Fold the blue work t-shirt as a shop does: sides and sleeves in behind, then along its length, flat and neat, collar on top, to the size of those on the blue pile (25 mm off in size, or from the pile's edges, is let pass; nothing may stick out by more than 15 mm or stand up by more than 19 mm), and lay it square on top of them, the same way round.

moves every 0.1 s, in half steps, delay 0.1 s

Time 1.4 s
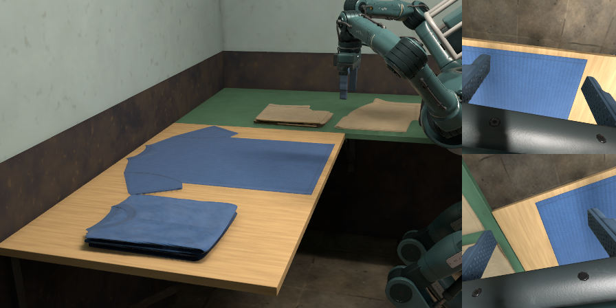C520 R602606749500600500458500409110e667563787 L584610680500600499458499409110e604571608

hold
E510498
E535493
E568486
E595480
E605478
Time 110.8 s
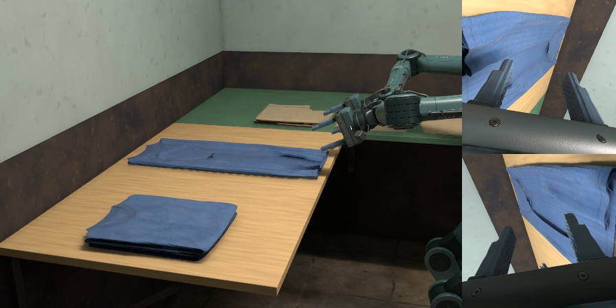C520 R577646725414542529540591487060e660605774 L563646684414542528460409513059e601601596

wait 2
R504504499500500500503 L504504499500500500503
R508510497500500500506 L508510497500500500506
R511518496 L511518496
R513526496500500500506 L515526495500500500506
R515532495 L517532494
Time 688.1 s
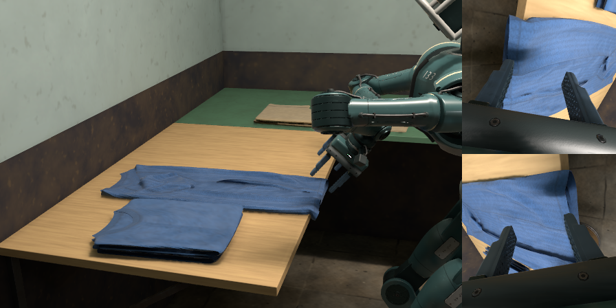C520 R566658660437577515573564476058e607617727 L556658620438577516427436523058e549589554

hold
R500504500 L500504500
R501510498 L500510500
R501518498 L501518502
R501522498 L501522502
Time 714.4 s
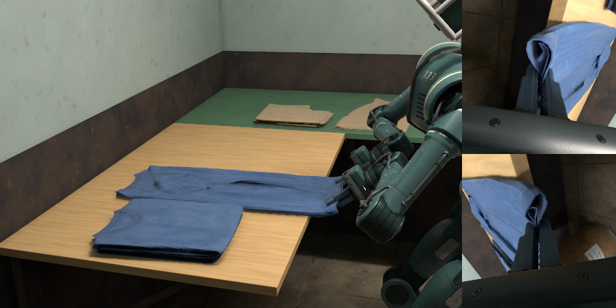C520 R574674655425564518560577480004e623643721 L562674619425563519440423520005e574647539

R517498495494500477500e492494500 L518498497496500476500
R519500495496500478500e489494499 L517498495496498476500
R519500493496500478500 L519500495494500477500
R519498495494500477500 L519500495494500477500
R519498495494500477500 L519498495494500477500
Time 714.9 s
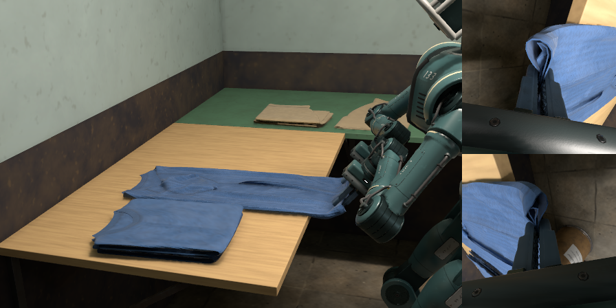C520 R579674654438577515574564477004e621642720 L567674618439577516426437524005e574648540

R519500495494500477500 L519498495494500477500
R519500495494500477500 L519498495494500477500
R519498495494500477500 L521498494496500476500
R521498494496500476500 L521498494496500478500
R521500494496500476500 L521498494494500479500
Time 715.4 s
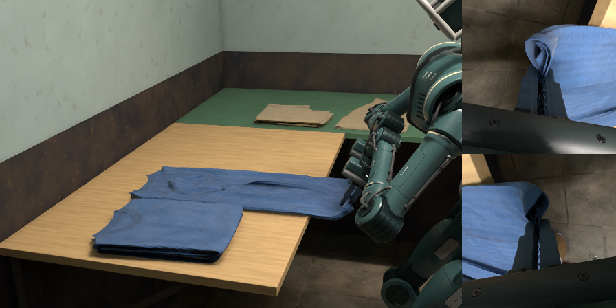C520 R585673652458590510586543473004e620643719 L573673616458590511414457527005e575649542

R519500495494500479500e493496498 L519498495494500479500e494498508
R517498495495500483500e488490501 L517498495495498481500e489492507
R514498496496500485500e488488503 L514498496496498485500e488490503
R514498496496500486500e488488503 L514498496497500488500e490490503
R510500497497500490500e488488503 L510500497497500490500e490490501
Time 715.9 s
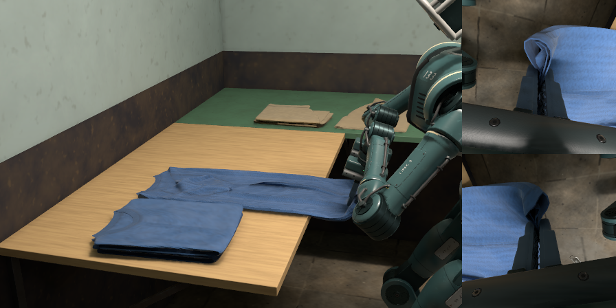C520 R589673651472596507592529472004e618641719 L577673615472596507408472528005e573648543

R508500498498500492500e490488503 L508500498498500492500e489490499
Re494492502
hold
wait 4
L500498500
hold
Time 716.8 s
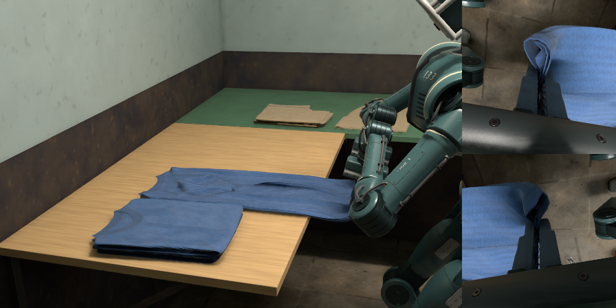C520 R590673651476597506593525472004e616639720 L578673615476597506407476528005e571646543

hold
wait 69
R498496501e492492502 L498496501e492492500
R494490502e486484504 L494490502e484484502
R490482503501500502500e483478505 L490482503501500502500e480480503
R488478503e480476503 L488478503501500504500e479476506
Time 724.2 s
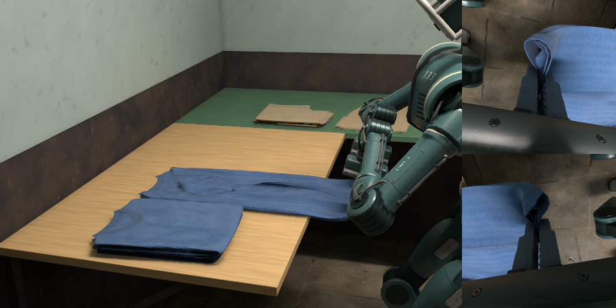C520 R589672651476597506593525472004e615637721 L577672615476597506407476528005e570644543

R486472504501500502500e474466505 L485472504e473470507
R483468505501502504500e471456508 L481468505501500504500e469460506
R479464506e471450508 L479462506501500504500e467454507
R477460506501500504500e471448508 L479460506501500504500e467450507
R479460506e473446509 L477460506e469448506
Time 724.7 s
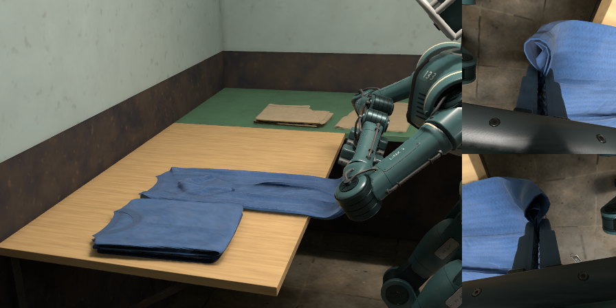C520 R585664652473596507592528471004e608627722 L573664616473596507408472528005e562635545

R479460506501500502500e477444508 L477460506501500502500e471446506
R479460508e481442507 L479458508e474446505
R479460508e484442509 L479458508e476444502
R479460506501500502500e488442508 L479458506501500502500e478442502
R479460506e489444507 L477460506e481442499
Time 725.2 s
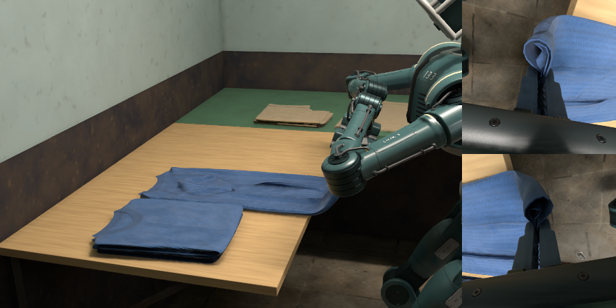C520 R579653654471596507591530472004e603612725 L567653618471595507409470528005e554620547

R477460506e495456505 L477462506e485442498
R475462507499500498500e497468505 L477462506501500498500e488442495
R475464507499500496500e499462504 L477462506e490442494
R477464506499500496500e500454506 L475462507499500496500e492446494
R475464507499500496500e501460504 L473462507499500496500e495446495
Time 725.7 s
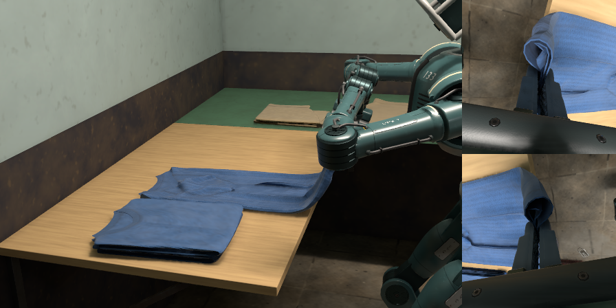C520 R572642656472596507592529472004e601597726 L560642619471596507409471528005e550602546

R473466507499500496500e501474502 L473466507499500496500e497450495
R469470508499500496500e498486499 L469470508499500496500e499466502
R467474509498500494500 L465474509498500494500e499478502
R466480511498500492500 L468480511500500492500
R466484511498500492500 L468484511499500490500
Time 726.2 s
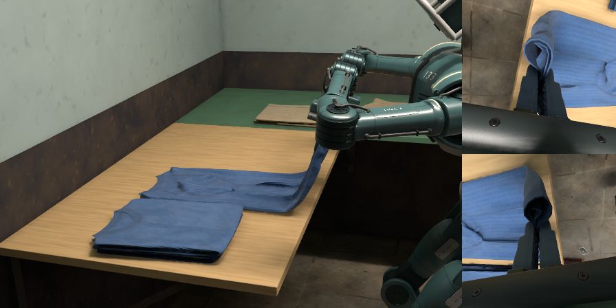C520 R564633658477597506593524471004e601592726 L552633622476597506407475529005e550593546

R471490508498500492500 L471490508498500492500
R477494506498500492500 L477494506498500494500
R483496505498500494500 L483496505498500494500
R486498504 L486498504
R492498502499500498500 L492498502
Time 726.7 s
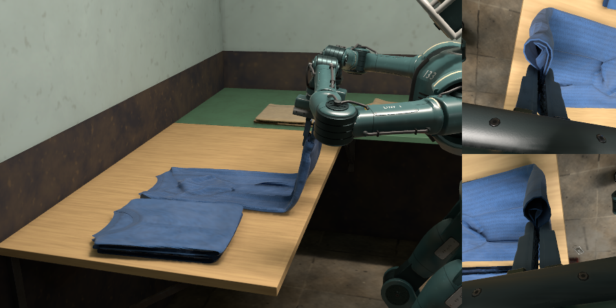C520 R558631660483598504594518471004e600592725 L546631624482598505406482529005e549593547

hold
hold
hold
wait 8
B502500500
B509500500
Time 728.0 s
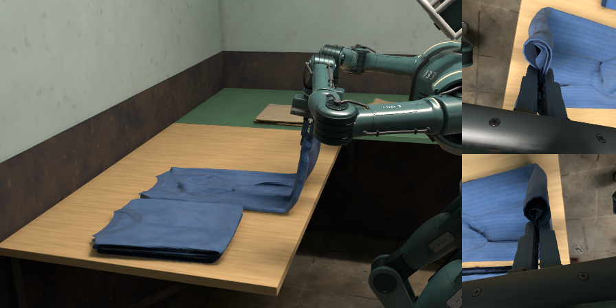C520 R557631660483598504594517471004e599592725 L545631624483598504406482529005e549593548

B520499500
L496502501499500498500 B532499500
B544499500
B553499500
B560498500
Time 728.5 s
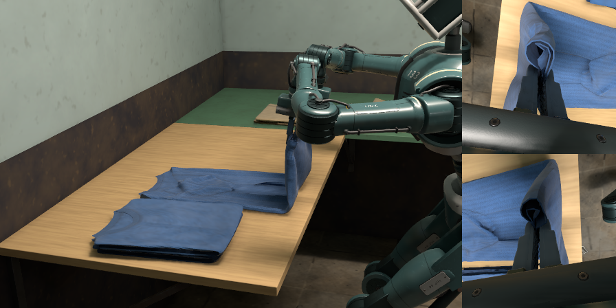C520 R545631664483598504594518471004e587592728 L533631627483598504406483529005e537593551

B564498500
B565498499
B563498499
B560498500
B554498500
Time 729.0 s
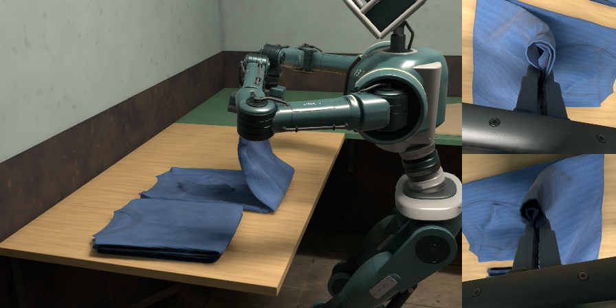C520 R512631674483599504594517471004e555592738 L500631638483599504406483529005e505593561

B546499500
B536499500
B524500500
B511500500
L504498499
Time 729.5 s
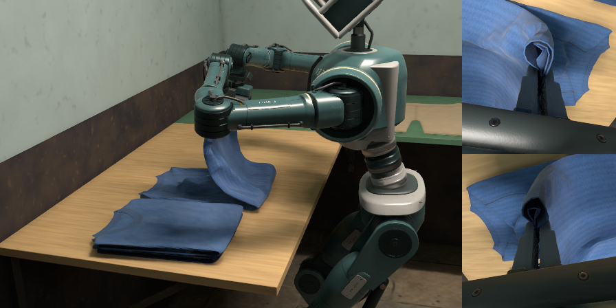C520 R490631680483599504594517471004e533592745 L478631644484599504406483529005e483593568

hold
hold
hold
hold
hold
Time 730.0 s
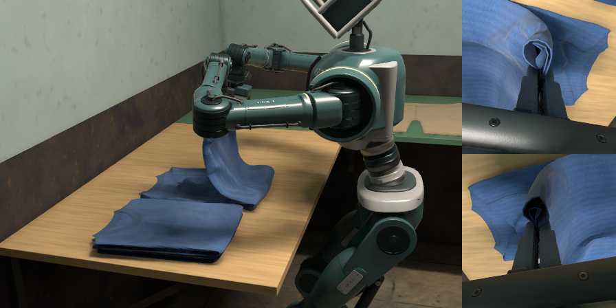C520 R490631680483598504594517471004e533592745 L478631644483599504406483529005e482593568

hold
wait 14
R496500501 L496500501
R492500502499500498500 L494500502499500498500
R490502503499500496500 L490502503499500496500
R488502503499500496500 L486504504499500496500
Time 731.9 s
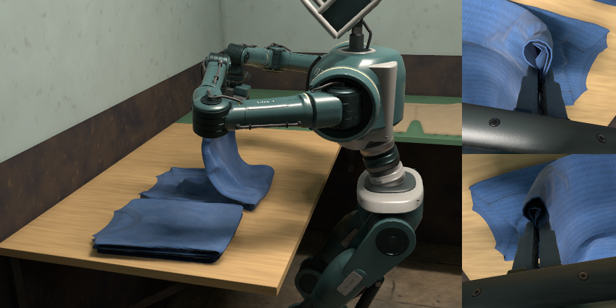C520 R489631681484599504594516471004e532592745 L477631644484599504406484529005e482593568

R483504505498500494500 L485504504499500496500
R479504508498500494500 L481504507498498494500
R477506508498498494500 L479506508498498492500
R475508509498498494500 L477508508498500492500
R473510507498500492500 L475510507498500492500
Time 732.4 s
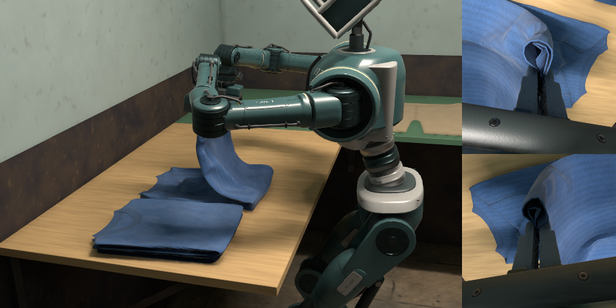C520 R484632682489599502595511472004e531593743 L472633646490599502405489529005e482594571

R471512508498500492500 L473514507500500492500
R472516510500500492500 L473516507500498494500
R472518510498498494500 L475518507499498496500
R473520507499498496500 L477522506499500496500
R475524507499500496500 L479526506499500496500
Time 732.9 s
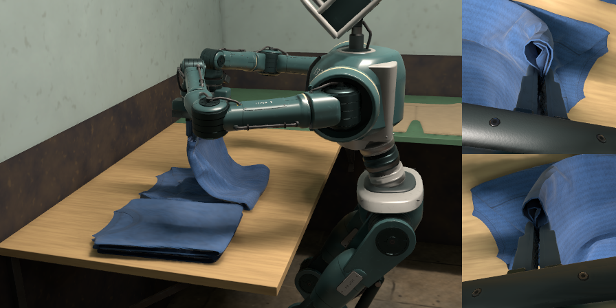C520 R477636684495600501596505472004e529594741 L466636648495600501404495528005e481595574

R477526506499500496500 L479526506499498496500
R479526506 L481526505
R481528507499500496500 L481526505499500498500
R481528505499500496500 L483528505499500496500
R479528506499498496500 L483528505499500496500
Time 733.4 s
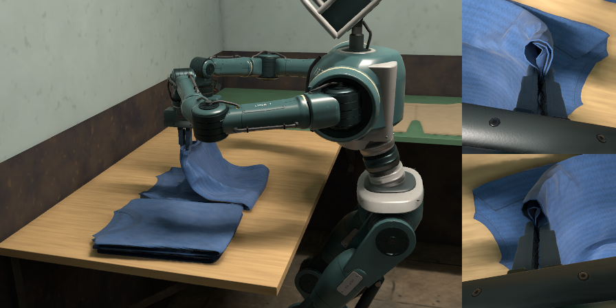C520 R471644686499600500596501472004e526598737 L460644650499600500404499527005e481599578

R481528505499498496500 L483528505499500496500
R481528507499500496500 L483528505499500496500
R479528508499500496500 L483528507499498496500
R479528506 L481526505
R479526506499500498500 L479524506499500498500
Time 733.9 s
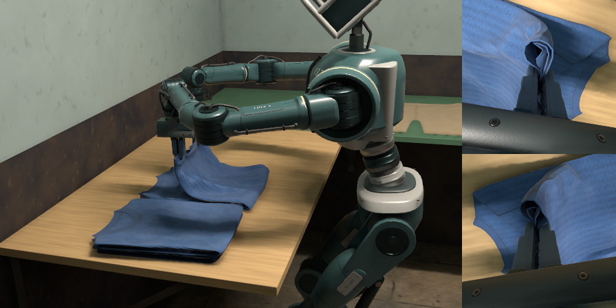C520 R465651688503600499596497473004e524602734 L455652651503600499404503527005e482602582

R479526506499498496500 L479524506499500496500
R477526506499498496500 L479524506
R477526508499500496500 L479526508499500498500
R477524508 L479526506499500498500
R475524507499500498500 L479524506499498496500
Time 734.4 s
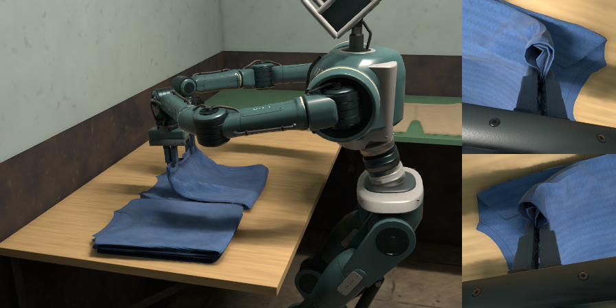C520 R460658689505600498596494474004e522604729 L450658653505600498404505527005e482604586

R475524507 L479524506
R477524506499498496500 L479524508499500498500
R477526508 L479524506499500498500
R479524506499500498500 L481524505499500498500
R481522505 L483522505499500498500
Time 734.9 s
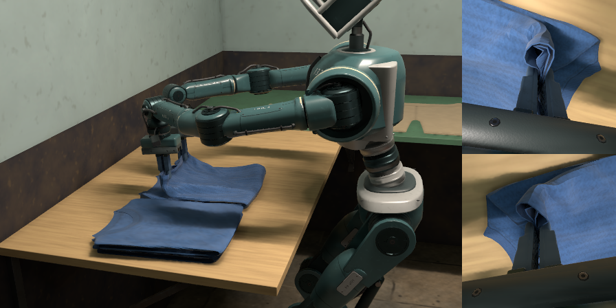C520 R453665691508600498596492475004e519606722 L444664654508600498404508526005e483606594

R483520505499500498500 L483518505
R483518505 L485516506499500498500
R486514504499500498500 L487514506
R488510503 L490512503
R492508502 L492508500
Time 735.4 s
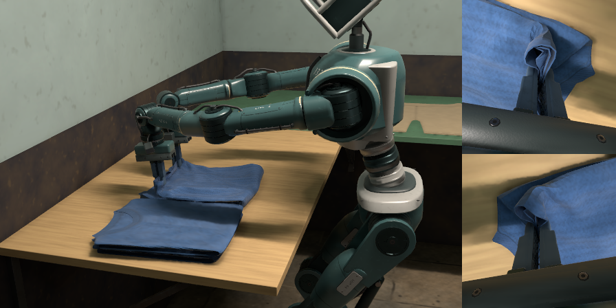C520 R449670693510599497596490474004e516607715 L440669656510599497404510526005e486607602

R494506502 L494506502
R496504501
hold
hold
hold
